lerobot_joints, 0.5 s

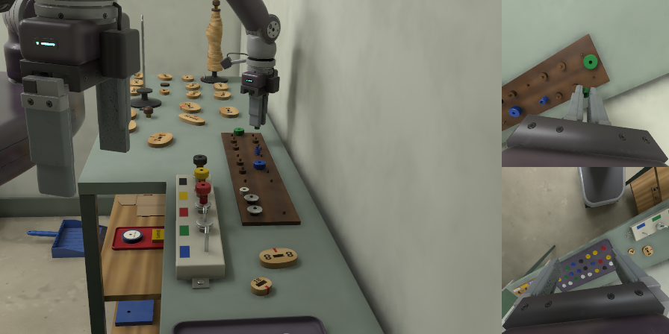R joints 5 -6 21 113 0 52 -5, 353 -214 265, 0 0 -100, 0 100 0, 94. L joints 52 50 19 67 0 44 -72, 364 584 59, 0 0 -100, 33 94 0, 13. Torso joints 682. Base. Camera 572 -602 442, -17 91 -39, 98 20 5
{"right_j1.pos": 5.3, "right_j2.pos": -5.7, "right_j3.pos": 20.7, "right_j4.pos": 113.0, "right_j5.pos": 0.0, "right_j6.pos": 52.0, "right_j7.pos": -5.3, "right_grip.pos": 100, "left_j1.pos": 52.4, "left_j2.pos": 49.7, "left_j3.pos": 19.3, "left_j4.pos": 66.5, "left_j5.pos": 0.1, "left_j6.pos": 44.3, "left_j7.pos": -72.0, "left_grip.pos": 14, "t1.pos": 681.9, "forward.pos": 0.0, "left.pos": 0.0, "turn_left.pos": 0.0}

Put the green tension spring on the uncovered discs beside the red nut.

{"right_j1.pos": 5.2, "right_j2.pos": -5.7, "right_j3.pos": 20.7, "right_j4.pos": 113.0, "right_j5.pos": 0.0, "right_j6.pos": 52.1, "right_j7.pos": -5.3, "right_grip.pos": 100, "left_j1.pos": 41.1, "left_j2.pos": 29.0, "left_j3.pos": 28.8, "left_j4.pos": 89.2, "left_j5.pos": -0.2, "left_j6.pos": 33.2, "left_j7.pos": -50.5, "left_grip.pos": 10, "t1.pos": 681.8, "forward.pos": -0.2, "left.pos": 0.0, "turn_left.pos": 0.0}
